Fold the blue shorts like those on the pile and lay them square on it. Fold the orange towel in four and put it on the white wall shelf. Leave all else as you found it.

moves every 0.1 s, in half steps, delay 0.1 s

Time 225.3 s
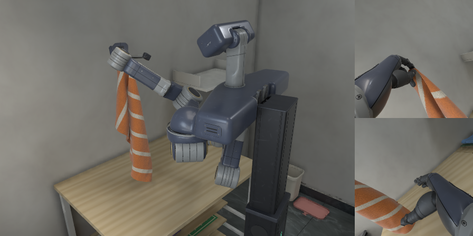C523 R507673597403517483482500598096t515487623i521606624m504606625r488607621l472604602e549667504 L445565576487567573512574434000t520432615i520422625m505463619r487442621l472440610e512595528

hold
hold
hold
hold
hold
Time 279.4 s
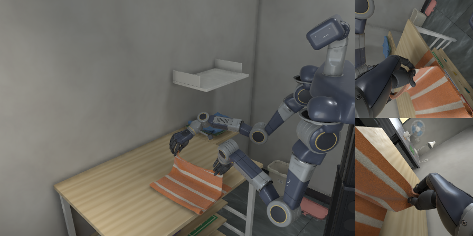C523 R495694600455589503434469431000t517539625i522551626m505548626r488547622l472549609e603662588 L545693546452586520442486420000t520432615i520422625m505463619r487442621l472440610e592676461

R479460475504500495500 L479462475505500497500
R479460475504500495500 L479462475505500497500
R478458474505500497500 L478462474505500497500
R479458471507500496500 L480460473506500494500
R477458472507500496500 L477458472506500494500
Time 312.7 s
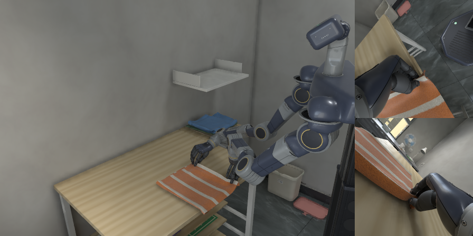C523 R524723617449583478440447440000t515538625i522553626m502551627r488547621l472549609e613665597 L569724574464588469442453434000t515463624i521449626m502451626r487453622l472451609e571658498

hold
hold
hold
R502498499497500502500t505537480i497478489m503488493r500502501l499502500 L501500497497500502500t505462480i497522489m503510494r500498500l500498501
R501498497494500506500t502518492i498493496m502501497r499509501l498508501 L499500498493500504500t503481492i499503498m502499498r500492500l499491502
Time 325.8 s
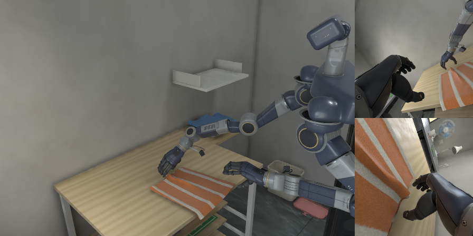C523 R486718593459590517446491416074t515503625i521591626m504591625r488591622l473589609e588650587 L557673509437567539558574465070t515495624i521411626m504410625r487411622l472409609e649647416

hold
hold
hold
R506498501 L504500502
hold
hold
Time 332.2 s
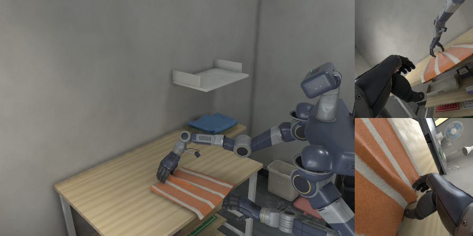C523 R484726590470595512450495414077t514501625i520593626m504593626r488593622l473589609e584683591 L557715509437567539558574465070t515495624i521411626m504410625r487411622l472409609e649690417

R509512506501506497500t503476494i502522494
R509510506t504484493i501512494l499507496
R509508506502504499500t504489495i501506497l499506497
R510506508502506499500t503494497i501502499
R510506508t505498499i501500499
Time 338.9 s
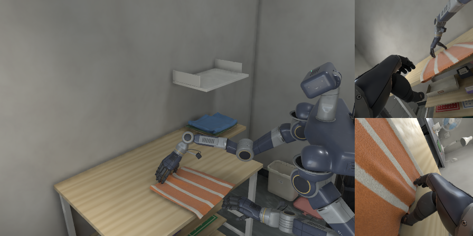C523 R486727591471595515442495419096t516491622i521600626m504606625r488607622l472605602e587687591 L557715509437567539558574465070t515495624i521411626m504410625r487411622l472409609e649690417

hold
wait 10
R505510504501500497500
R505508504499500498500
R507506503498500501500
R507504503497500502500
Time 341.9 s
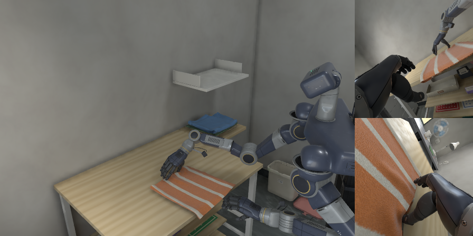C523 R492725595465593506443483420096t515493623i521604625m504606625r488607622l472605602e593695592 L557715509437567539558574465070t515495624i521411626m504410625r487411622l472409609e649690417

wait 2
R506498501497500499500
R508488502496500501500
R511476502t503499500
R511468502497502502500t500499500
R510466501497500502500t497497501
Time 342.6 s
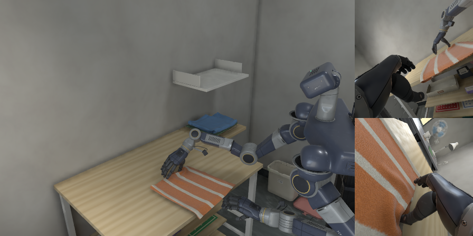C523 R493722596464593504443482420096t519492623i521604625m504606625r488607622l472605602e594695593 L557715509437567539558574465070t515495624i521411626m504410625r487411622l472409609e649690417

R509470499497500502500t497496500
R506480498
Rt499499500
hold
hold
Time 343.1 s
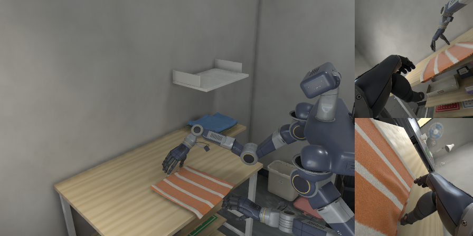C523 R494717595463593503443480421096t515488623i521604625m504606625r488607622l472605602e594695593 L557715509437567539558574465070t515495624i521411626m504410625r487411622l472409609e649690417

hold
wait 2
R500498500
hold
hold
R521488503498504501500t500501501i500499501m500498500r500498500l500499501
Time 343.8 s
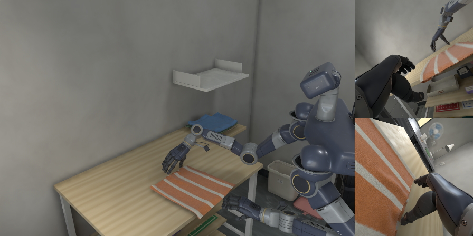C523 R494717596463593503443480421096t515488623i521604625m504606625r488607622l472605602e594695593 L557715509437567539558574465070t515495624i521411626m504410625r487411622l472409609e649690417

R539478505496510501500t500510502i500490501m500490500r500490500l501493504
R553472508494514502500t500511501i500488500m500488500r500488500l501491504
R558470508493514500500t500514501i500489500m500488500r500489500l501492504
R562468507494514499500t500504501i500501500m501500500
R565468505494516499500t500518500i500493501m500495500r500495500l500496502
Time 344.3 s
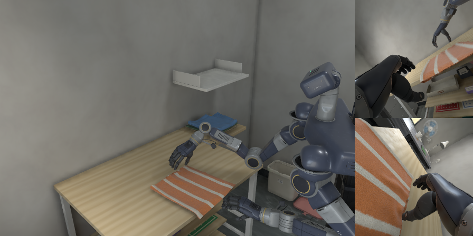C523 R506711597463593502435476428076t516501625i521591625m504593625r488594622l473596607e603704592 L557715509437567539558574465070t515495624i521411626m504410625r487411622l472409609e649690417

R570468502492518498500t500501500i500499500m500499500r500496500
R572470501492520498500t500516499i500490500m500494500l500497501 L502500499
R572472496492520498500t500494499i500502499m500497500
R571476492490522499500t500508499i500497500m500497500
R569482486490522499500t500492500i500503500m500499500
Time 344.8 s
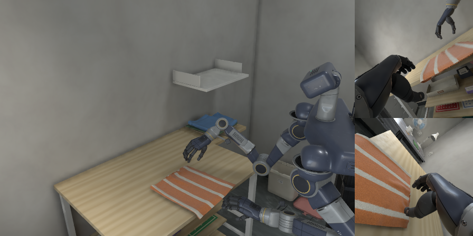C523 R525702597464593502423472443063t515511625i521587626m504590625r488590622l473591608e614712587 L557715509437567539558574465070t515495624i521411626m504410625r487411622l472409609e649690417

R568486479490522499500
R563492473489522505500t500493500
R561500465489520512500
R562506459489518517500
R564506458488518518500
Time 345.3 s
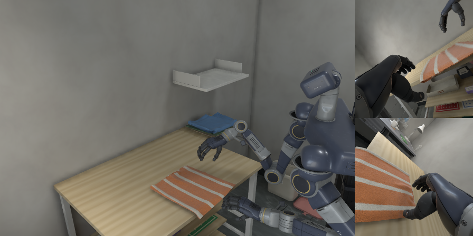C523 R542700590458591501415462463069t515505625i521589626m504589625r488590622l473592608e632720575 L557715509437567539558574465070t515495624i521411626m504410625r487411622l472409609e649690417

R564508458488520518500
R561510458488518518500
R560512456488518518500
R557514455489518517500
R554516458489516517500
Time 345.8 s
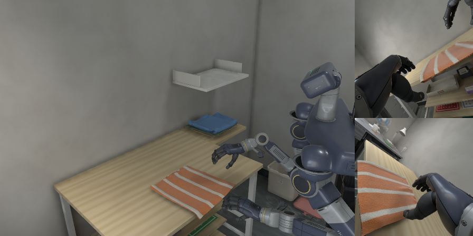C523 R558703578444583500419444484069t515505625i521589626m504589625r488590622l473592608e667717554 L557715509437567539558574465070t515495624i521411626m504410625r487411622l472409609e649690417

R547516459489516517500
R544520461493514514500
R539524465493512512500
R534532468495510511500
R531538470497508509500
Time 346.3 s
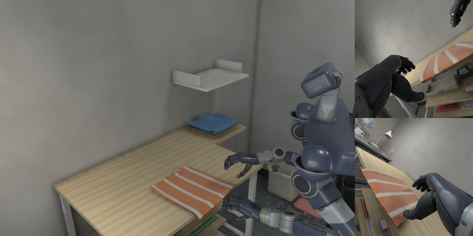C523 R570708568433574502426433499069t515505625i521589626m504589625r488590622l473592608e697696546 L557715509437567539558574465070t515495624i521411626m504410625r487411622l472409609e649690417

R528540477497508507500
R525536484497508507500
R514522493e513490597
R503508498
hold
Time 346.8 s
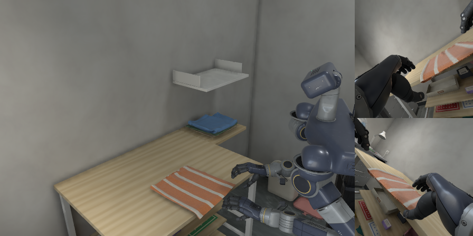C523 R575716563429570504430429504069t515505625i521589626m504589625r488590622l473592608e706690570 L557715509437567539558574465070t515495624i521411626m504410625r487411622l472409609e649690417

hold
hold
hold
hold
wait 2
B501503497
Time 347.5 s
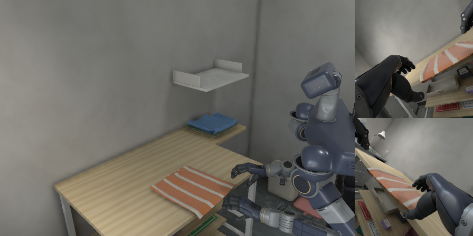C523 R575716563429570504430429504069t515505625i521589626m504589625r488590622l473592608e706690570 L557715509437567539558574465070t515495624i521411626m504410625r487411622l472409609e649690417

B503510486
B506521471
B509531456
B512540445
B514546436
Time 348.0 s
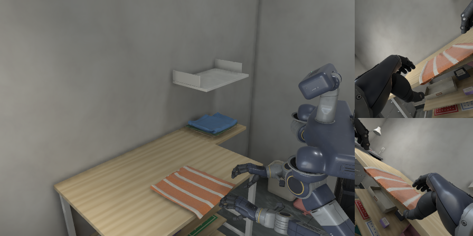C523 R575716561430570511431429511069t515505625i521589626m504589625r488590622l473592608e705690551 L552715510441567545554574459070t515495624i521411626m504410625r487411622l472409609e630690406

B516550431
B516550429
B516549431
B515545435
B513539444
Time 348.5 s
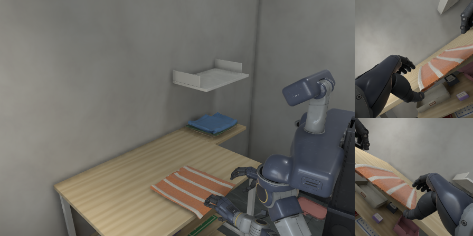C523 R572715556435570529436429529069t515505625i521589626m504589625r488590622l473592608e696690513 L537715512455567559541574447070t515495624i521411626m504410625r487411622l472409609e586690393

B509531456
B506522469
B503511484
hold
hold
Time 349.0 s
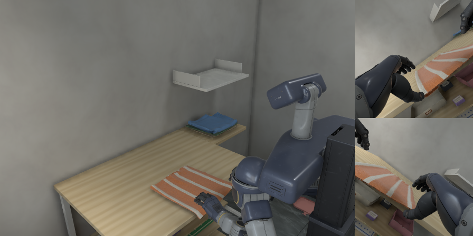C523 R571716555440571537440429537069t515505625i521589626m504589625r488590622l473592608e690690500 L530715515463567564535574442070t515495624i521411626m504410625r487411622l472409609e568690391

R504500502
hold
hold
hold
hold
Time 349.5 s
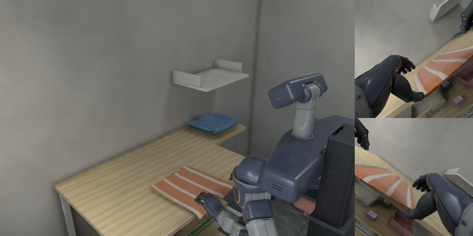C523 R571716555439570537440429536069t515505625i521589626m504589625r488590622l473592608e690690500 L530715516462567564535574442070t515495624i521411626m504410625r487411622l472409609e569690391

hold
R498506504 L502510503
R494512509499500498500 L503520505497500499500
R492516513 L503526508496500498500
R490518514499500498500 L502530511496500498500
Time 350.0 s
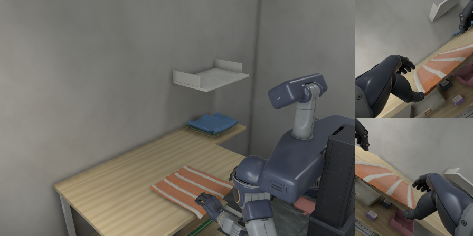C523 R570717556440571537439430537069t515505625i521589626m504589625r488590622l473592608e688692499 L531718516463568563535573441070t515495624i521411626m504410625r487411622l472409609e569692393

R488520515499500498500 L502532513496500498500
R488522518498500497500 L497532514495500496500
R490524518498500497500 L492534517493500497500e513524523
R490524518498500497500 L488534518493500497500
R489524517498498497500 L484526523493500497500
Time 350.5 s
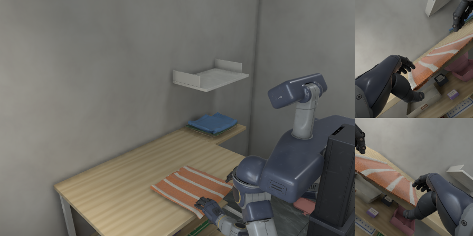C523 R567724561441573535438432538069t515505625i521589626m504589625r488590622l473592608e680698495 L530727520464572560537569438070t515495624i521411626m504410625r487411622l472409609e572698398

R489524517 L482518524495500496500
R492520517499500498500 L482508524
R492518517 L482502524
R493516514 L481500522
R494514509 L483500518
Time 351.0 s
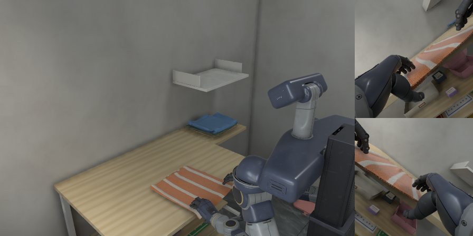C523 R565729565443574534436433538069t515505625i521589626m504589625r488590622l473592608e676703498 L525731527466574558538567436070t515495624i521411626m504410625r487411622l472409609e575705407

R499508506 L490500511
hold
hold
hold
R499500498
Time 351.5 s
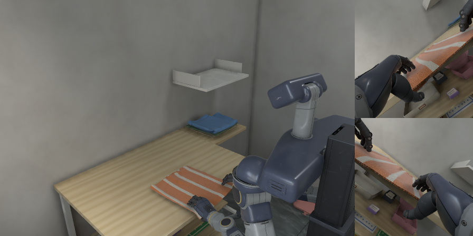C523 R564731566443574534436433538069t515505625i521589626m504589625r488590622l473592608e676703499 L523731529466574558538567436070t515495624i521411626m504410625r487411622l472409609e572706408

Lt500494500i500503500m500504500r500504500l500504501
R500502500 L502498499t500487500i500511500m500512500r500512500l500512501
R502504499 L501496497t500487500i500511500m500512500l500512500
R502504499 L501494497t500488500i500511500m500512500r500512500l500510499
R500504500 L501494497t500490500i500511500m500511500l500508499
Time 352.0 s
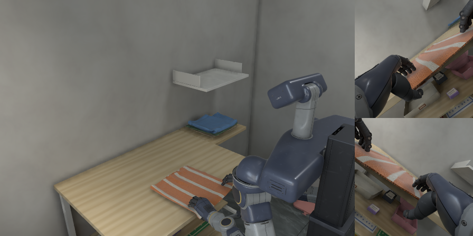C523 R564731566443574534436433538069t515505625i521589626m504589625r488590622l473592608e677704501 L523730529466574558538567436048t515484624i521421626m504421625r487421622l473421609e572706407

R500504500 L502496496t501488498i500508499m500504499r500505500l500504500
R502504499 L502496496t502472492i500516497m500508498r500506500l500505500
R502504499 L501496497t504462484i499522493m501512496r500507500l500505500
R500504500 L501494497t503473489i499517495r500507500l500506500
R500504500 Lt501481493i500511497m500507499r500506500l500506500
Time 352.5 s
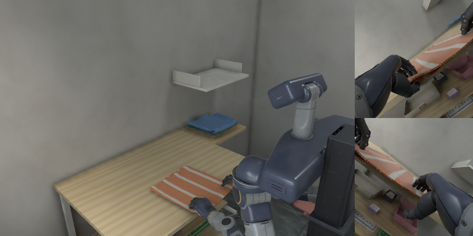C523 R564733566443574534436433538070t515505625i521589626m504589625r488590622l473592608e678704503 L524729527466575558538567436011t517463620i520439623m504435623r487432622l472430609e571705406

R498506501 L495496503t499492498i500504500m500502501r500505500l500506500
R499508503 L495496503t499499501i500502501r500505500l500505500
L496494501t498503502i500500501m500500501r500505500l500505500
R500506500 Lt498504502i500499501m500500501
R500508500i500500499 L497496499r500503500l500503500
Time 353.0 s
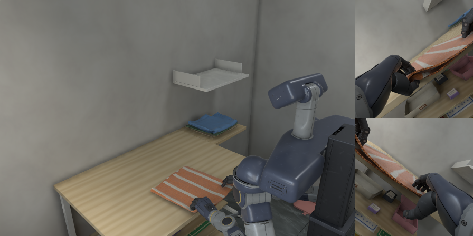C523 R564733566442574534436433538070t515505625i521590626m504590625r488590622l473592608e680704506 L524728527466574558538567436008t517462622i520440624m504438624r487440622l472438609e570705405

Lt498503502
Lt499503501i500499500
Ri500498500 Lm500500501r500501500l500501500
Lr500502500
L500500500t500502501
Li501500501
Ri500497501
Rm500498500r500500499 Lm500501500l500501500
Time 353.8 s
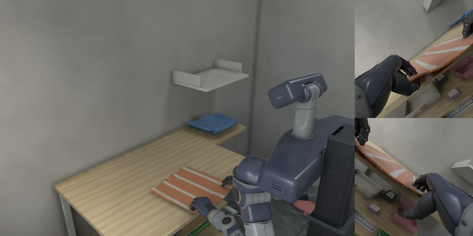C523 R564734566442574535437433538070t515505625i521590625m504590625r488590622l473592608e680703508 L524727527466574558538567436015t515468624i521439625m504438625r487443622l472441609e570704405

Lt500496499i500503500m500502500r500501500
L501498497t501489497i499506498m500504499l500502500
L502496496t501485495i499508497m500505498
Rr500500501 L502494496r500502499
Ri500497500 L502494496
L502496496t501491497i500506498m500503499
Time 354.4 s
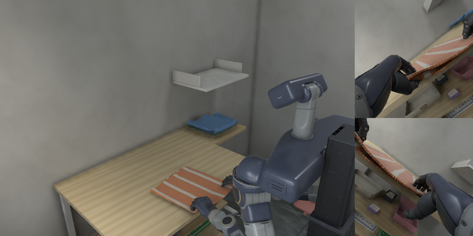C523 R564734566442574535437433538070t515505625i521590625m504590625r488590622l473592608e680703508 L524726526466574558538567436004t516460622i521442624m504442624r487445622l472443609e570704404

L502496496t501490497i500507498
L502496496t501489496
Rm499498500 L501496497t501488496i499508498m500504499l500501500
Lt501488495i499509497r500501500
Lm500505498
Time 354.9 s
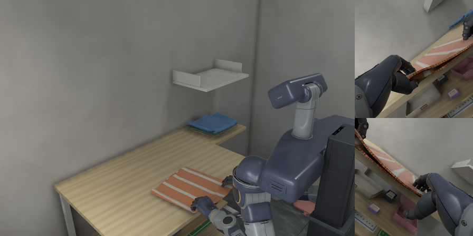C523 R564734566442574535437433538070t515505625i521589625m504590625r488590622l473592608e680703508 L524725526466574558538567436003t516460622i521442625m504442625r487446621l472444609e570703404

Rm500497500 Lt501487495i500510497r500502500l501502500
hold
Rr500499500
R505506497 Lt501486495m500505499
R508506495
R510506493 Lr500501500
R510506493 Li499510497m501505498l500501500
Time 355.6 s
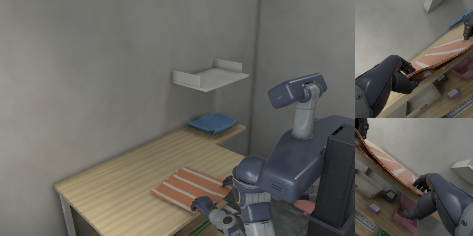C523 R565734565442574535437433538070t515505625i521590625m504590625r488590622l473592608e682702509 L524725526466574558538567436002t516460623i521443625m504443625r487447622l473446609e570703404

R512506492 Lt501485494r500502500
R513506491i499496501m500497501 Li499511496m500506497
R512506490 Lm500506498
R512504490
R511504491m500495500
